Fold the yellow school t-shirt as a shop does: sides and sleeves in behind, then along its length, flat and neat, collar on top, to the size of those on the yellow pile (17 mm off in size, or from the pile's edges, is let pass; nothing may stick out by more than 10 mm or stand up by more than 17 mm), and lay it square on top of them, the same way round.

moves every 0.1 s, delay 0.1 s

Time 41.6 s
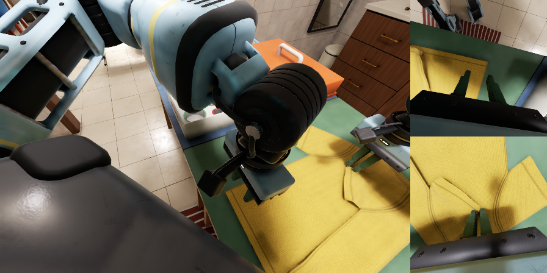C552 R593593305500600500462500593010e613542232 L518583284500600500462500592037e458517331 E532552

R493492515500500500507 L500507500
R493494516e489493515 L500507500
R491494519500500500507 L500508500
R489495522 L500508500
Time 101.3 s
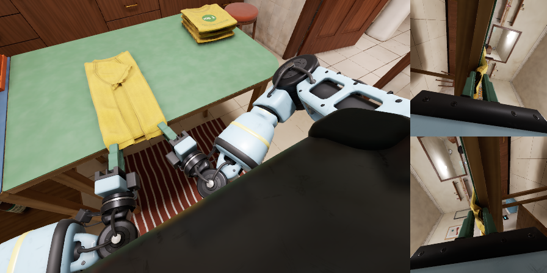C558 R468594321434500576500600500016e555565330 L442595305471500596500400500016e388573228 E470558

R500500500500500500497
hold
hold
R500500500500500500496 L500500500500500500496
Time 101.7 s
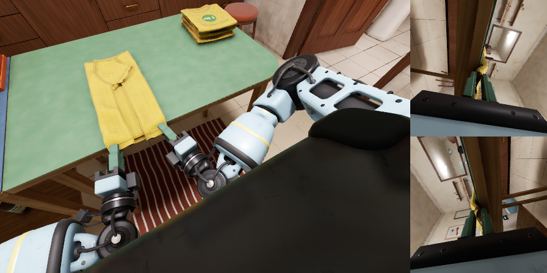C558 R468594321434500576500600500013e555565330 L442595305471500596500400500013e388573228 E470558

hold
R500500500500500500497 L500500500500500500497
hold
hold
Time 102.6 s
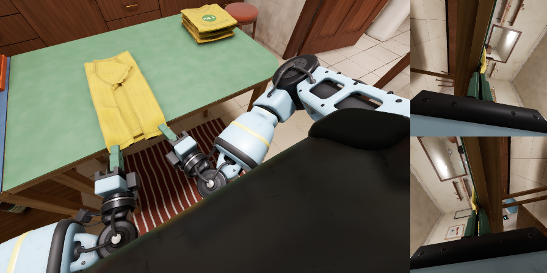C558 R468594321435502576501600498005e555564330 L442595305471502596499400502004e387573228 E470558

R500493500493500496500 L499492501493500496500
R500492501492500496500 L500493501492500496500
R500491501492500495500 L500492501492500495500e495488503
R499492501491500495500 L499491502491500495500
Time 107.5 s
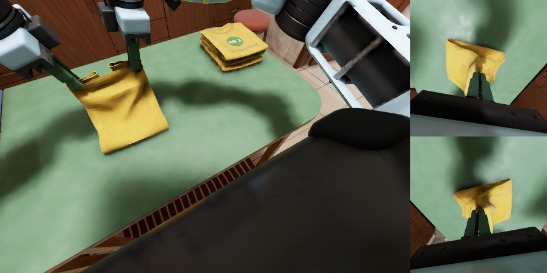C558 R457561342478597497548508413004e544525332 L430562325514597517452491587004e393531248 E470558

hold
hold
hold
hold
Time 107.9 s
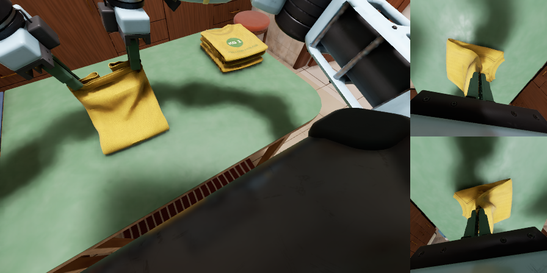C558 R457561342478597498548509413004e544525333 L430562325514597518452491587004e392532249 E470558

hold
hold
hold
hold
R498502504 L497502503
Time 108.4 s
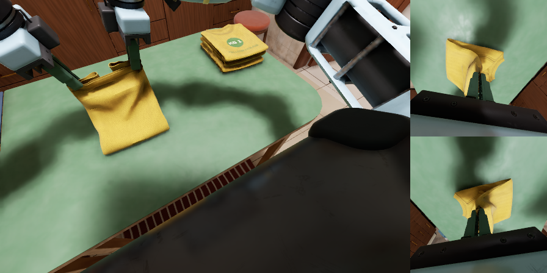C558 R457561342478597498548509413004e544525333 L430562325514597518452491587004e393532248 E470558

R495504507499500499500 L495504507499500499500
R493506509498500499500 L494506509498500499500
R493507509498500499500 L493507510498499499500
R493508510498499499500 L492508510498499499500
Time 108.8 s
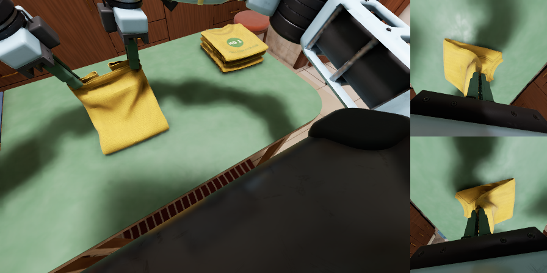C558 R455563345479598495548506413004e540526332 L428564328515598516452493587004e395532251 E470558

R492509511498499499500 L492509510498500499500
R492510512498500499500 L492510511498500499500
R492512511498500499500 L492512511497499499500
R493514511498500498500 L493514510497499498500
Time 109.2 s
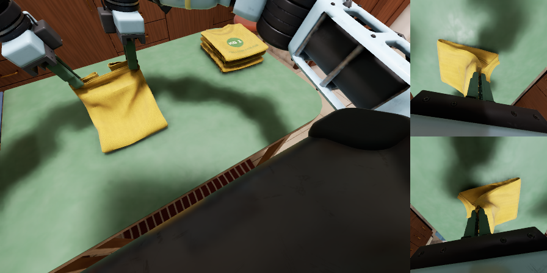C558 R451567350480598492549502413004e533529330 L425568333517598512451497587004e399534254 E470558

R493515510498500498500 L493515510498500498500
R493516509498500498500 L493515510498500499500
R494517509498500499500 L494516509497500499500
R495517508497500499500 L495517507497500499500
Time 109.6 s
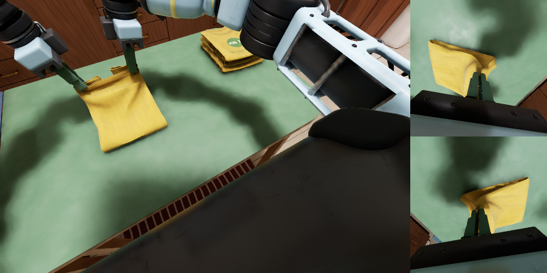C558 R448575354483598488549497413004e526532327 L421575338520598508451503587004e404536258 E470558

R495517507497500499500 L496518507498500499500
R496516506498500498500 L496516506498500498500
R497515506498500498500 L497515505498500498500
R497514505 L498514505498500499500
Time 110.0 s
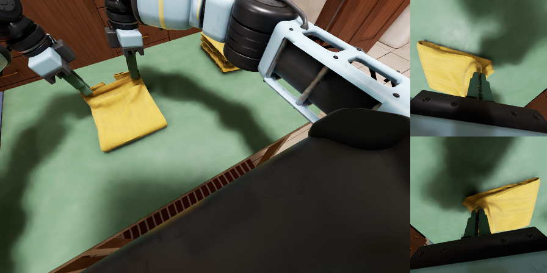C558 R446581357485598484549493413004e518535323 L420582340522597504451507587004e410538262 E470558

R497513504499500499500 L498513504498500500500
R498511503499500499500 L498511502498500500500
R499509502499500499500 L498510501
R500505502 L499506501
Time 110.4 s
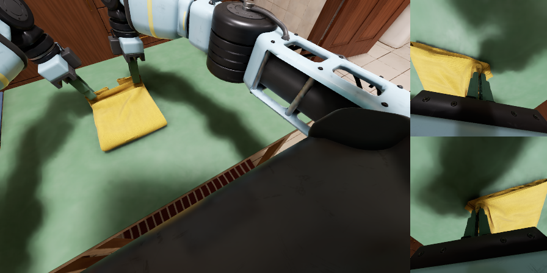C558 R445587359487597481549490414004e511536318 L419587342523597502451510587004e415539264 E470558

R500502500
hold
hold
hold
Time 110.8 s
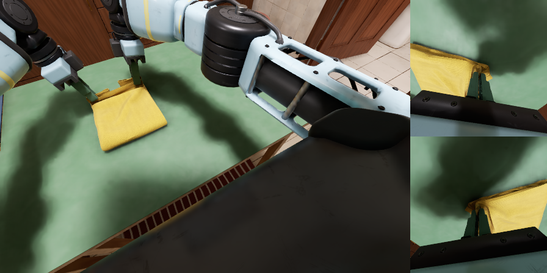C558 R445588359487597481549490414004e510536318 L419588342522597502451510587004e415539265 E470558

R499500502500500501510 L499499502500500500510
R498499504501500501518 L498499504501500500518
R497498505503500501500 L498499504503500501500
R496499504504500502500 L497499505504500502500
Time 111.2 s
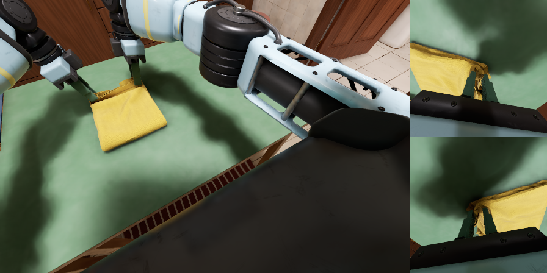C558 R445587360486597482549491413022e509536317 L418588343522597503451509587022e415539265 E470558

R496499506505500503500 L496499506505500503500
R496500508505500504500 L496499509506500503500
R495500509506500504500 L495500509506500503500
R495500510506500503500 L494500509506500503503
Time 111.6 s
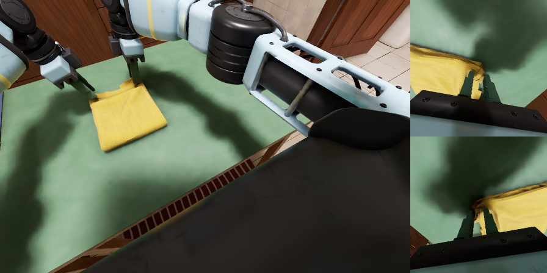C558 R443587363481598490549501413022e514537321 L417588346518598511451499587022e413539263 E470558

R494500510506500503500 L494500510506500504500
R494499510506500503500 L494499510506500504500
R495498509505500503500 L495497509505500503500
R495495508504500503500 L495495508504499502500
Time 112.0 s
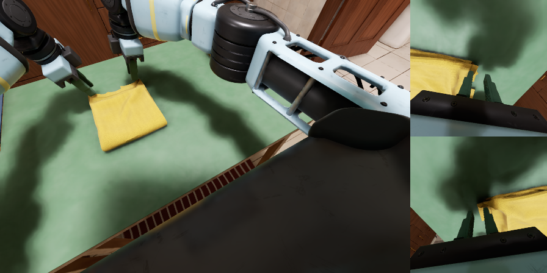C558 R441587367477597499549511414022e515536321 L414587350513597519452489587025e412539263 E470558

R497490505503500502500 L497490506503500502500
R499484502502500501506 L499485502502500501503e496490497
R502477498e508485505 L502477497
R503473495 L503473494
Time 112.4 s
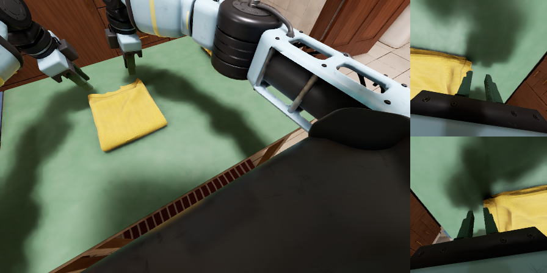C558 R440581369475597503549515414028e516533322 L413582352511597523451485586028e411535262 E470558

R502482496 L503482496
R501494498 L501494499
R500500500500500500500 L500501500500500500500
hold
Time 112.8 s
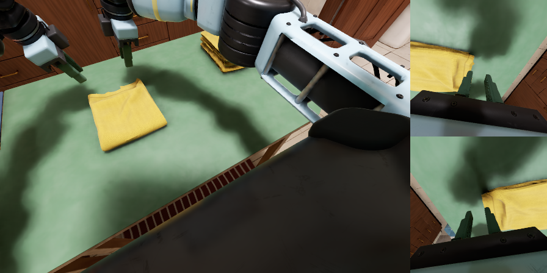C558 R441575367475597503549515414028e518530323 L414576351511597523451485586028e409533261 E470558

hold
hold
R500501496500500499506 L495497496501500501503
R500501492500501497514 L490495491501500501507
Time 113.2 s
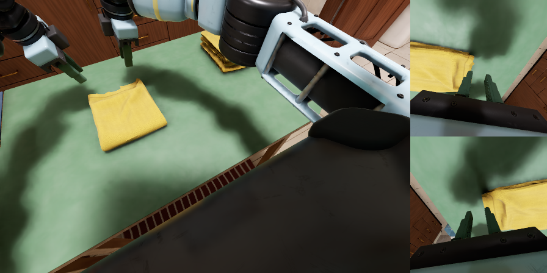C558 R440575367475597503549515414034e518530323 L413575350510597524451484586028e407533260 E470558

R501500489499501495500 L486493487502500501500
R501499487499500495510 L486492485502500501512
R501500486499500494500 L485491483502500501500
R501501485499500494511 L485491482502500501516
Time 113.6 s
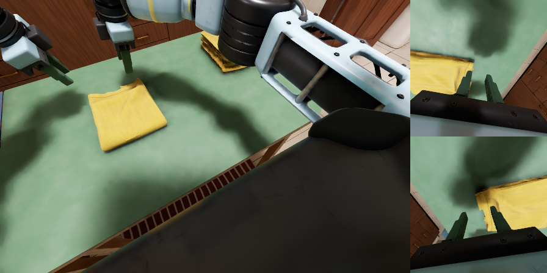C558 R441575362483599502549510414052e517529322 L407572344508596527452480585040e398534253 E470558

R500500483499501493500 L486490479503500501500
R501500481499501492512 L487490478503501502506
R501500480499500492500 L488491477504500502500e477496475
R502500480499500493511 L491492477504500502505e478499471
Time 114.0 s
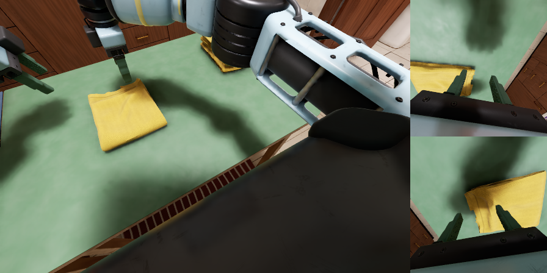C558 R441575354494600501549504413075e514528320 L401568334506594532452474584052e387534242 E470558

R502501478499500495500 L493492475505500503500e479502471
R502502477500500496510 L495493474506500504506e480503469
R502504476 L497493473506500504500e482501469
R502506475499500499509 L498493472506500503504e484500469
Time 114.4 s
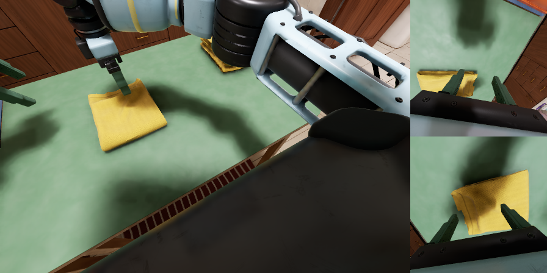C558 R442576343500600501549501413097e516528321 L399564323500591541454464581063e378534229 E470558

R503509477499500500500 L500494473506500503500
R502510480500500500504 L502495474505500503504
R501511486 L504496476505500503500
R500511492499500500500 L504497478504501502503
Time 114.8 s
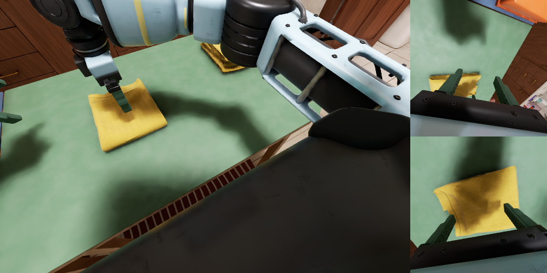C558 R442581335500600501549501413110e519531324 L399562311496587549456454577071e372535216 E470558

R501513496 L504498480503501502500
R501515498 L504498484503500502500
R501515499e501504501 L503499491
R500513500
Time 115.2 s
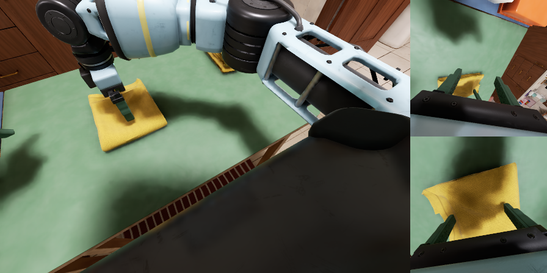C558 R443587333500600500549500413110e519534324 L401561304494585553458450575074e370536209 E470558

R500511500 L499500500500500500500
R500511500
R500509500 L500500500
R500508500
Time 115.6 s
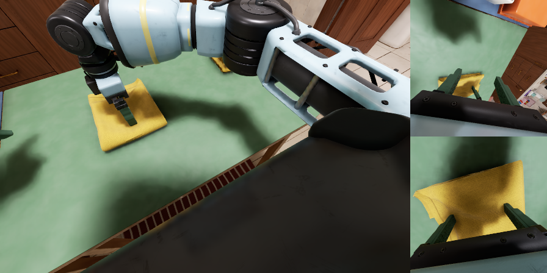C558 R443591333500600500549500413110e520536324 L401561304494585553458450575074e370536209 E470558

R500507500
R500506500
hold
hold
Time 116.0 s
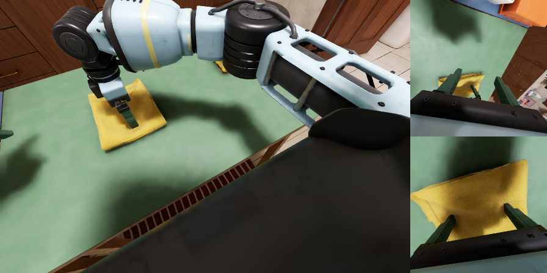C558 R443593333500600500549500413110e519537324 L401561304494585553458450575074e370536209 E470558

R500503500500502500500
R500503500500504500500
R499503500501506500500
R499503500501509500500
R500503500500512500500
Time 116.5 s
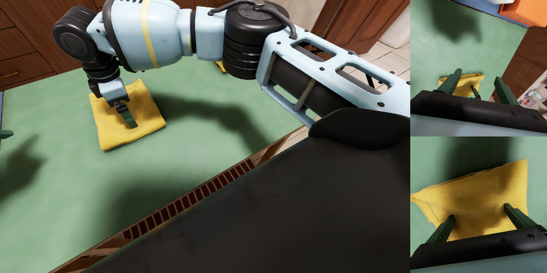C558 R443593333501600500543500410110e519537324 L401561304494585553458450575074e370536209 E470558

R500503500500513501500
R500503500501515501500
R500503500501516500500
R500503500500516500500
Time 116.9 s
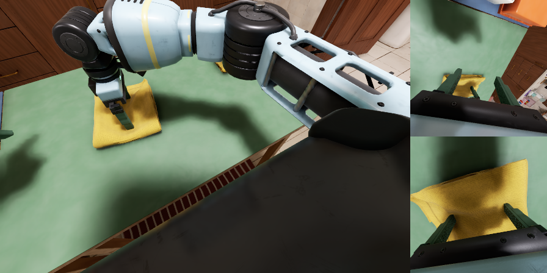C558 R443593333500600500524500403110e519538324 L401561304494585553458450575074e370536209 E470558

R499503501500517500500e501498500
R500503501501517500500
R500503500501517500500
R500503500501517500500
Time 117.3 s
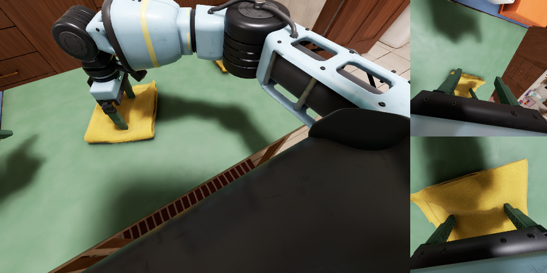C558 R443593333500600500500500400110e519536324 L401560304494585553458450575074e370536209 E470558

R500503501501516500500
R499503501500515500500
R499503500500515500500
R500503500501513500500
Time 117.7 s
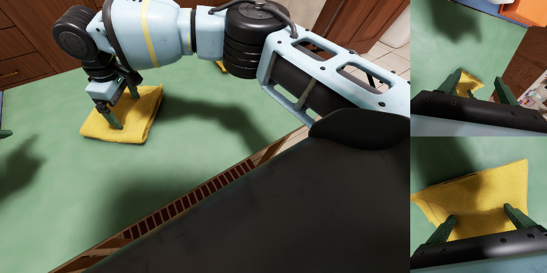C558 R443593333500600499476499403110e519537324 L401560304494585553458450575074e370536209 E470558

R500503500501510500500
hold
R500503501501502500500
hold
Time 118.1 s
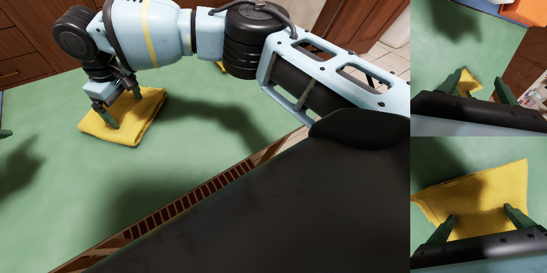C558 R443593333500600499466499406110e519537324 L401560304494585553458450575074e370536209 E470558

hold
R500503501501504500500
R500503501501508500500
R500503500500510499500
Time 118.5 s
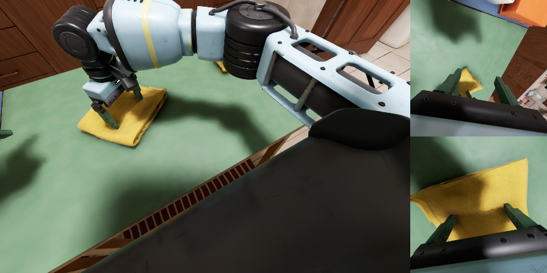C558 R443593333499600500460500408110e520537324 L401560304494585553458450575074e370536209 E470558

R500503500500511499500
R500503500501511500500
R500503501501512500500e501497500
R500503501501513500500
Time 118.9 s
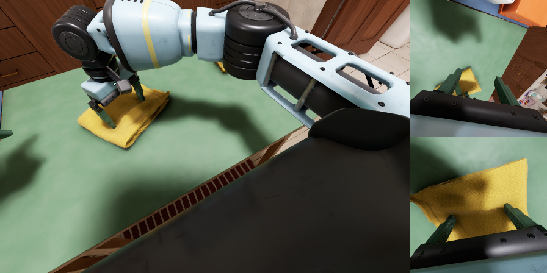C558 R443593333500600499446499416110e519537324 L401561304494585553458450575074e370536209 E470558

R500503501501514499500
R500503500500515499500
R500503500500516500500
R500503501501516500500
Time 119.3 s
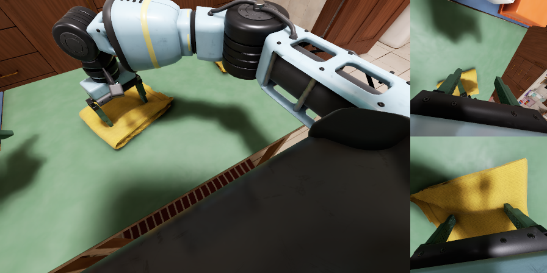C558 R443593333500600499429499429109e519537324 L401561304494585553458450575074e370536209 E470558

R500503501501517499500
R500503500501518499500
R501503500501518499500
R501503501501518499500
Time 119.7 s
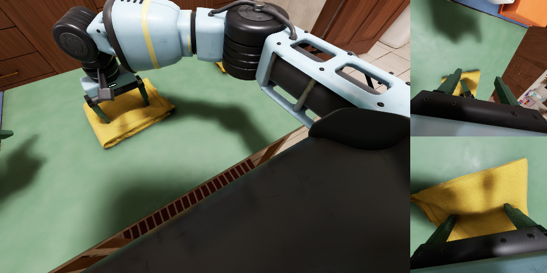C558 R443593333500600500414500450110e519538324 L401561304494585553458450575074e370536209 E470558

R501503501500519500500
R500503501500519500500e500498500
R500503501501519499500
R500503501501520499500
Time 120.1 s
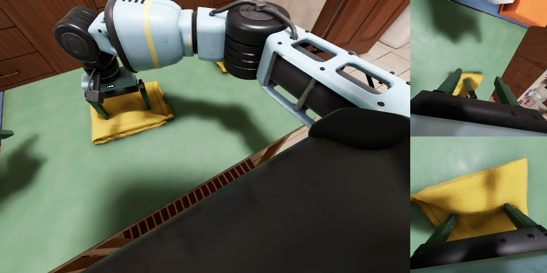C558 R442593334499600500403499475109e519537324 L401561304494585553458450575074e370536209 E470558

R501503500500520499500
R501503501500520499500
R501503501500520499500
R501503501500520499500
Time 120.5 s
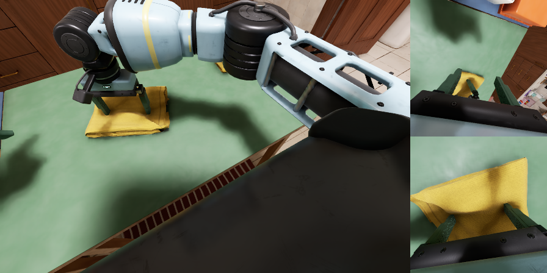C558 R442593333499600499400499505109e520538324 L401561304494585553458450575074e370536209 E470558

R501503501501519499500
R501503501501519499500e500498500
R501503500500519499500
R500503501500519499500
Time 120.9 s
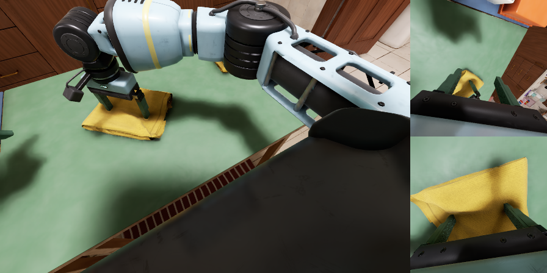C558 R443593333499600500405499532109e520537324 L401561304494585553458450575074e370536209 E470558

R500503501500518499500
R501503500500518499500
R501503500500517499500
R501503501500517499500
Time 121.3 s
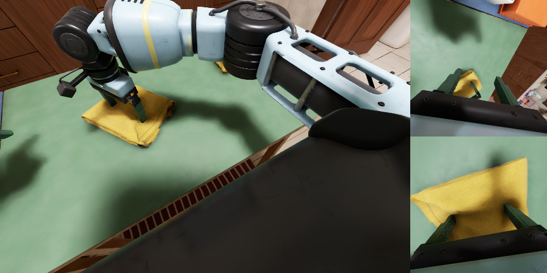C558 R442593333499600500417499556109e520537324 L401561304494585553458450575074e370536209 E470558

R501503501500516499500
R501503501500515499500
R501503500499515499500e498498499
R501503500499514499500
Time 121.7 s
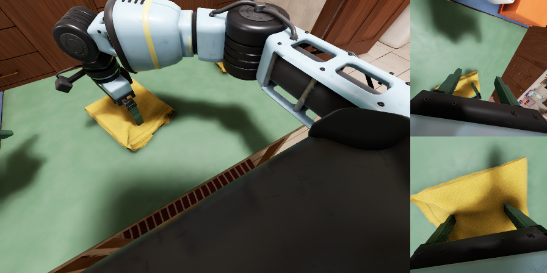C558 R442593333499600500432499573109e520537324 L401561304494585553458450575074e370536209 E470558

R501503501500513499500
R501503500500512499500
R501503500500511499500
R501503501499510499500
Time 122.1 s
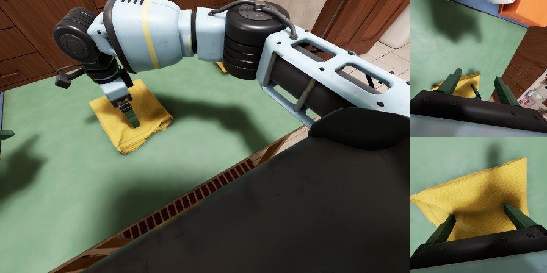C558 R442594334499600501445499584109e520537324 L401561304494585553458450575074e370536209 E470558

R501503501499508499500
R501503500500505499500
hold
hold
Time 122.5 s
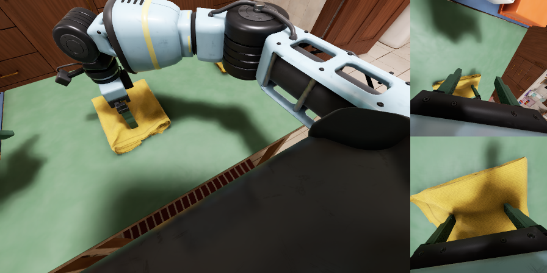C558 R442594334500600501452499588109e519537324 L401561304494585553458450575074e370536209 E470558

R501503501499501500500
hold
R501503500
R500503500499501499500
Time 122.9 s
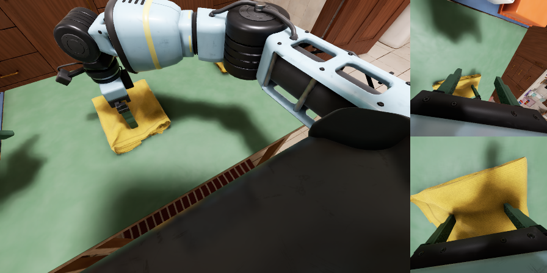C558 R442594334499600500452499588109e520538324 L401561304494585553458450575074e370536209 E470558

R501503500499502499500
R501503500500503499500
R501503500500503499500
hold
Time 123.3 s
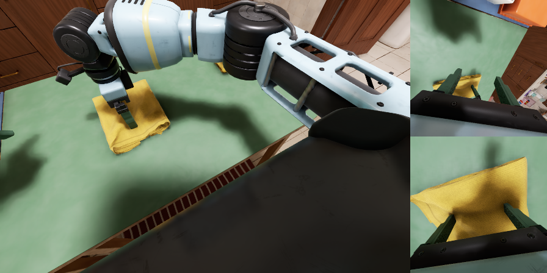C558 R442594334499600501455499589109e520538324 L401561304494585553458450575074e370536209 E470558

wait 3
B499500500
B498500500
B497500500
R501503500 B496500500
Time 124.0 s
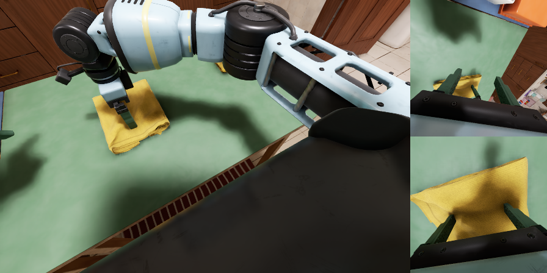C558 R442594334499600501455499589110e520538324 L401561304494585553458450575074e370536209 E470558

B495500500
B495500500
B495500500
B494500500
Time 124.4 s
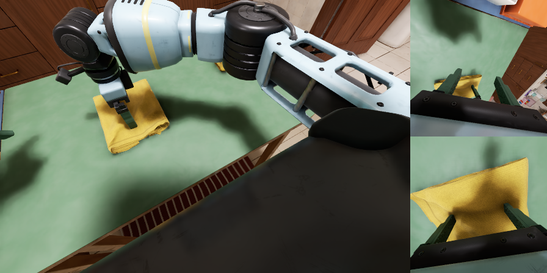C558 R442594334499600501455499589110e519538324 L401561304494585553458450575074e370536209 E470558

B493500500
B492500500
B492500500
B491500500
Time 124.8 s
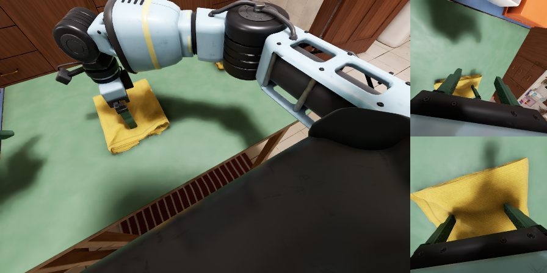C558 R442594334499600501455499589110e519538324 L401561304494585553458450575074e370536209 E470558

B491500500
B491500500
B490500500
B490500500
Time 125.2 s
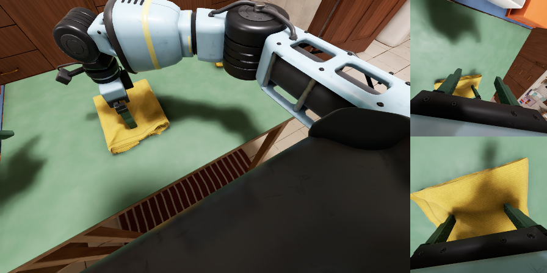C558 R442594334499600501455499589110e519538325 L401561304494585553458450575074e370536209 E470558

B490500500
B489500500
B489500500
B489500500
